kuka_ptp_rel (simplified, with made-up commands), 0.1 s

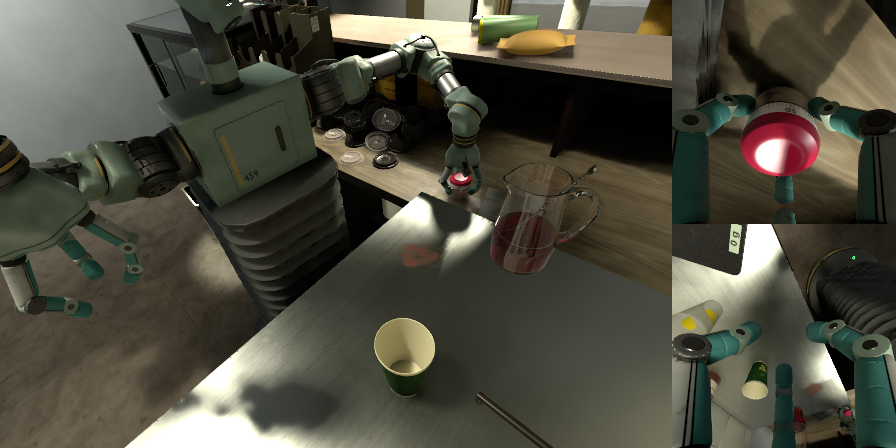R joints 142 56 -106 103 -112 142 42, 379 -329 1239, 0 1 -100, -65 76 0, 47, tips 0 -32 147, 27 16 146, -27 16 146. L joints 108 99 -126 122 -130 90 -107, 268 495 850, 0 0 -100, -26 -96 0, 56, tips 0 33 146, 32 -19 146, -32 -19 146. Torso joints 367. Camera 769 -218 1519, -65 35 -68, 59 79 -15

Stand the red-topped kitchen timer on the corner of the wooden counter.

R: GRIP(47.9)
L: GRIP(41.4)
